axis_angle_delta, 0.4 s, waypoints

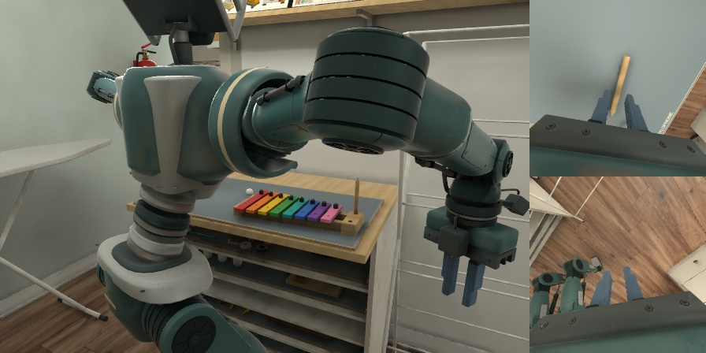R 189 -499 125, 0 0 -100, -21 -98 0, 23. L 306 469 66, 0 0 -100, -94 -34 0, 26. Base. Camera -348 -666 460, 63 72 -29, 75 -66 -2

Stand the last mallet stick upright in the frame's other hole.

right position: 0.0 0.0 0.0
left position: -1.6 3.9 -2.9; rotation: -0.10 -0.99 0.08 0.7
base: 0.0 0.0 0.0
